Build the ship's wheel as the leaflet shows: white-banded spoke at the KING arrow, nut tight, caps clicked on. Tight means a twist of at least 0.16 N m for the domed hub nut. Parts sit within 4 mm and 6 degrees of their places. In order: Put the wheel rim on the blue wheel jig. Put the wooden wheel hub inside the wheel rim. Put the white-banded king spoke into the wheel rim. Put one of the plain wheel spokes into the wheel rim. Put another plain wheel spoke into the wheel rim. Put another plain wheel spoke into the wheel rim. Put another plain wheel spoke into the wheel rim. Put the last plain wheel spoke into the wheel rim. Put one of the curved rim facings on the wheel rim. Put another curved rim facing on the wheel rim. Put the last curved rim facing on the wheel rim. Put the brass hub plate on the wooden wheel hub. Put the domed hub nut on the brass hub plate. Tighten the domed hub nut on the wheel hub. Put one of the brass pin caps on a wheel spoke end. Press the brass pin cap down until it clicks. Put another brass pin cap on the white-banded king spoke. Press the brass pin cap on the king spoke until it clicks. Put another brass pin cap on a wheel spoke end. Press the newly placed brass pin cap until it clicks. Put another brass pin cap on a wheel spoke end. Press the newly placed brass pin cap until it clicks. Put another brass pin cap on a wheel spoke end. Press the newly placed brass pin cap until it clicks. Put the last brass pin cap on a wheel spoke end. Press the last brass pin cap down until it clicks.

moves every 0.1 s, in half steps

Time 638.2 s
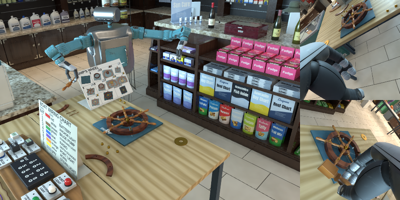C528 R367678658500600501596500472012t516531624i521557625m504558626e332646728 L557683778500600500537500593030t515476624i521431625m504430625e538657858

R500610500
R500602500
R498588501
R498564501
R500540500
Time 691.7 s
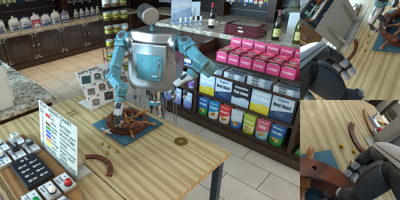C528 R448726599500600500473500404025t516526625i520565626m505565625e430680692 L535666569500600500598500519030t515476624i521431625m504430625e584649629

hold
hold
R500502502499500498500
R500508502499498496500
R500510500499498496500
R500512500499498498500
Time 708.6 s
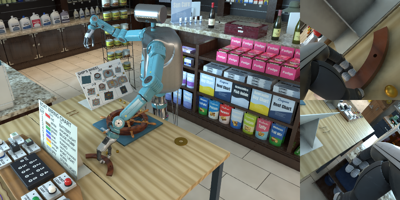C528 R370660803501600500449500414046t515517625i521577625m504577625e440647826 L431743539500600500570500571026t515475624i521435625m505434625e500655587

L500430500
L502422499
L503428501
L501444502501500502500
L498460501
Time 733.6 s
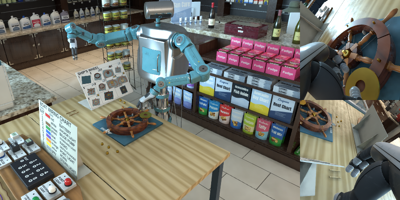C528 R357660733500600501517500401046t515517625i521577625m504577625e395647796 L486726638500600500597500525020t517477607i517429607m507457574e581666650

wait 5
L500502500
hold
hold
hold
Li500499502m500500501
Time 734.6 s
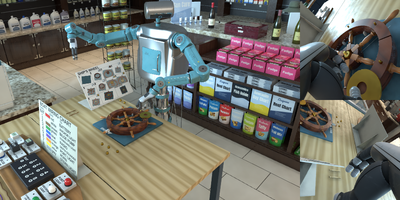C528 R357660733500600500517500401046t515517625i521577625m504577625e395647796 L486725638500600500597500525020t517477607i517429607m507457574e580666650

Lt501505508i499492511m499499512
Lt502517516i501479517m498488533
Lt499528515i502474513m498458546
Lt500528507i504479505m499446537
Lt498518501i504490501m500456516
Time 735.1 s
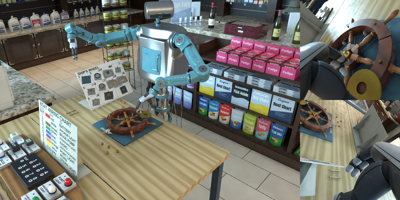C528 R357660733500600500517500401046t515517625i521577625m504577625e395647796 L486725638500600500597500525088t517508624i519398625m504412626e580666650

Lt498508499i503494499m500474502
Lm500488499
hold
L502506500t500498501i500504501m500501500
L504516499t500491503i500509503m500505501
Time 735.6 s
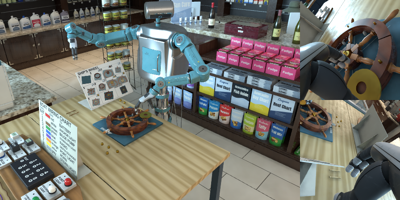C528 R357660733500600500517500401046t515517625i521577625m504577625e395647796 L486726638500600500597500525096t515511623i521397625m504396625e580666650

L504524499500498500500t500499500i500503501m500501500
L502528498t500499500i500499500m500501500
L500528498
L502524500
L502514500
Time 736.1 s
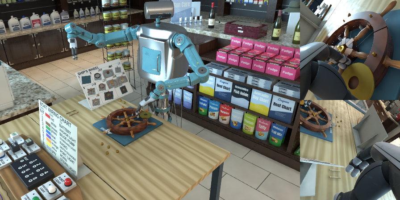C528 R357660733500600500517500401046t515517625i521577625m504577625e395647796 L486733638500600500597500526095t515508624i521398625m504398626e580668651

L500506500
hold
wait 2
Lt500494501i500503500m500504500
hold
Lt500494500i500504500m500504500
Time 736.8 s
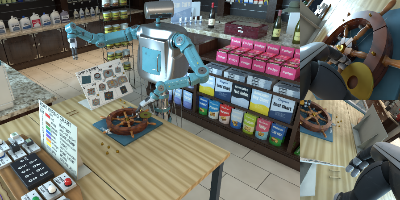C528 R357660733500600500517500401046t515517625i521577625m504577625e395647796 L486733638500600500597500526088t516504625i521401626m504401626e580669652

Li500504500m500504500
Lt499497500i500504500m500504500
Lt499496500i500503500m500505500
Lt500495500i500503500m500505500
Li500499500m500505500
Lt500498500i500501500m500501500
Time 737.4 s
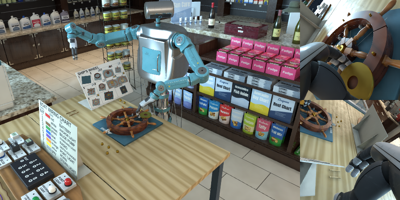C528 R357660733500600500517500401046t515517625i521577625m504577625e395647796 L486733638500600500597500526077t515498624i521405626m504407626e580669652

Lt500491501i500506501m500502500
Lt500484501i500511501m500505500
Lt501481500i500512501m500507500
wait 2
L500480500m500507499
L496460499e502476488
L479438492e487476483
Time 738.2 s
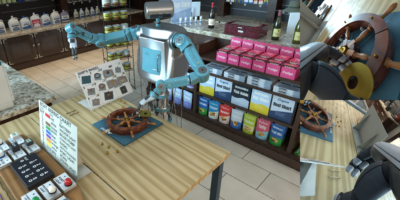C528 R357660733500600500517500401046t515517625i521577625m504577625e395647796 L486729638500600499597500526074t515496625i522407626m504408625e580667651

L457432489
L430446484
L411472477500502500500
L401494475
L403508475
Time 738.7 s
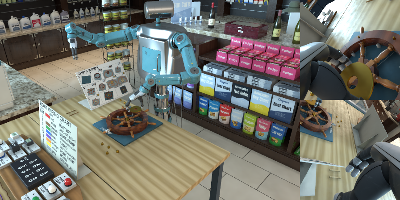C528 R357660733500600501517501401046t515517625i521577625m504577625e395647796 L467719633500600500597500525074t516496625i522407626m504408625e563668647

L424526481500500500500
L447540487
L475542494
L492534497
L502518498t499483500
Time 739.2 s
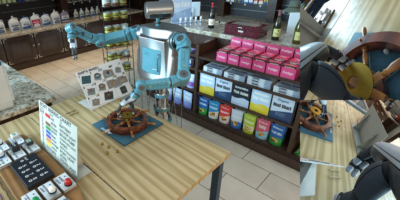C528 R357660733500600501517500401046t515517625i521577625m504577625e395647796 L455728630501600501597499525074t516496625i522407626m504408625e549673650

hold
hold
L500500500
hold
L500506502
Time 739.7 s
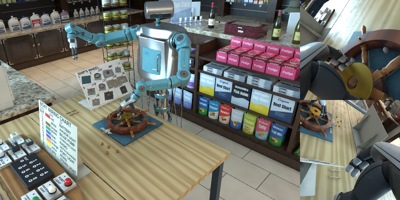C528 R357660733500600500517500401046t515517625i521577625m504577625e395647796 L455729630500600500597500525074t514496625i522407626m504408625e549673650

L499514504502500498500
L499522504
L500524502502500498500
L500518500
Lt501482499i498511500m501507500
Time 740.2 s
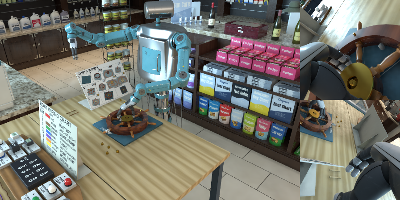C528 R357660733500600501517500401046t515517625i521577625m504577625e395647796 L455734631501600502597498525074t514496625i522407626m504408625e548675651

hold
hold
hold
L502500500496500501500
L502502502494500501500
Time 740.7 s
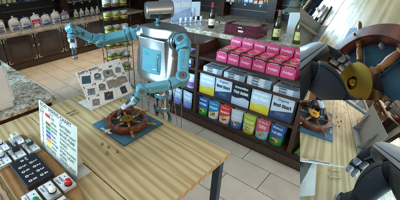C528 R357660733500600500517500401046t515517625i521577625m504577625e395647796 L456734631501600500597499525074t515496625i521407626m504408625e548675651

L500504502496500499500
L498504500
hold
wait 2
L500500500t501491501i500505501m500503500
Lt500501500i500500501m500501500
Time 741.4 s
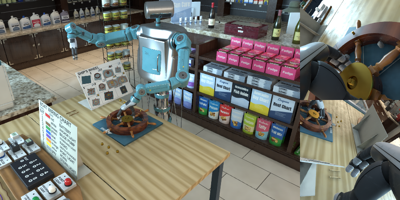C528 R357660733500600500517500401046t515517625i521577625m504577625e395647796 L455735631501600499597499525075t515497625i521407626m504407625e548675651

Li500499500m500499500
Lt500501500i500499500m500498500
Lt500501500i500498500m500497500
Lt500502500i500497500m500497500
Lt500509500i500493500m500492500
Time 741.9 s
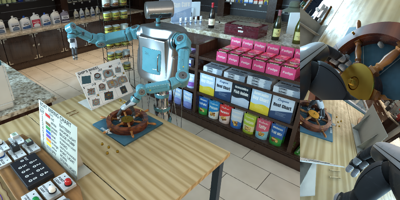C528 R357660733500600500517500401046t515517625i521577625m504577625e395647796 L455735631501600499597499525081t515500624i521404626m504404625e548675651

Lt500511499i500492499m500491500
Li500495499
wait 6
L500498500
hold
hold
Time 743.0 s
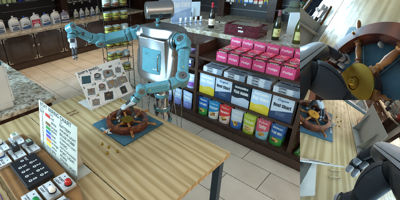C528 R357660733500600500517500401046t515517625i521577625m504577625e395647796 L455735631501600499597499525096t515511623i521396625m504396625e548675651

hold
R501518508500502500500t500499500i500501500m500501500
R503542521500504500500
R502568535500506500500 L500498502
R503586543500506500500t500499500 L500494502
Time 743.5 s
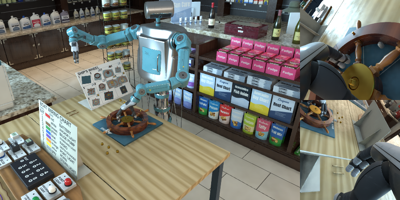C528 R357670738500600501514501401047t515516625i521578625m504578625e396652802 L455734631501600499597499525096t515511623i521396625m504396625e548675651

R508596548500508500500 L500478500
R514596549500508500500 L503460496
R524592551500508500500 L514440488
R536588551500508500500 L530430477
R548584551500508500500 L552444456
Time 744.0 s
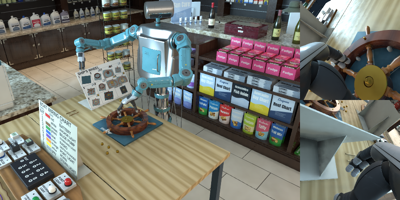C528 R363695751500600500506500400048t515515625i521578625m504578625e405663822 L460721627501600499597499525096t515511623i521396625m504396625e552671648

R558580551500506500500 L569470443
R563576549500506498500 L576490436502500500500e559472488
R563576549500506498500 L579496432
R559582547500506500500 L579498430
R554586542500506500500 L576500434
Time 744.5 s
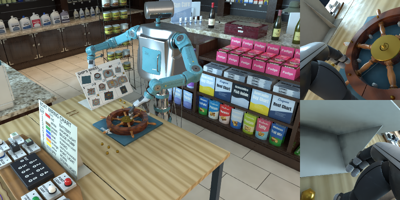C528 R379715763499600500501500400048t515515625i521578625m504578625e418664843 L480718610501600499597499525096t515511623i521396625m504396625e566664645

R539586531 L569502441500500502500
R523580518 L559502449
R509562508 L543502463
R504542503 L526500476
R500520500 L514500488
